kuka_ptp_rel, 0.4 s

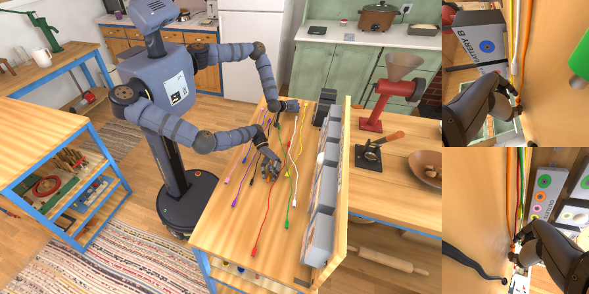R joints 66 -10 -107 61 17 -99 54, 583 -3 870, 18 -80 -57, 98 20 3, 12, tips 13 28 124, 15 65 125, 6 44 75, -10 40 66, -22 39 60. L joints 80 58 -124 94 22 -87 70, 482 536 870, -29 77 -57, -93 -37 -3, 12, tips 13 -28 124, 15 -65 125, 6 -44 75, -10 -40 66, -21 -39 60. Torso joints 744. Base. Camera 792 -611 1691, -43 57 -70, 83 55 -7

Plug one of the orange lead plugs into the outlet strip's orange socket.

R: PTP_REL {A1 -0.36, A2 -0.01, A3 0.50, A4 -0.26, A5 -0.58, A6 0.05, A7 -0.39}
R: GRIP(4.3)
R: SET_thumb({thumb_x 0.6, thumb_y 5.9, thumb_z 0.0})
R: SET_index({index_x 1.1, index_y -4.4, index_z 0.4})
L: PTP_REL {A1 -0.06, A2 -0.12, A3 0.02, A4 -0.29, A5 0.07, A6 0.19, A7 -0.07}
L: GRIP(6.3)
L: SET_thumb({thumb_x 0.7, thumb_y -4.3, thumb_z -0.2})
L: SET_index({index_x 1.1, index_y 4.6, index_z 0.3})
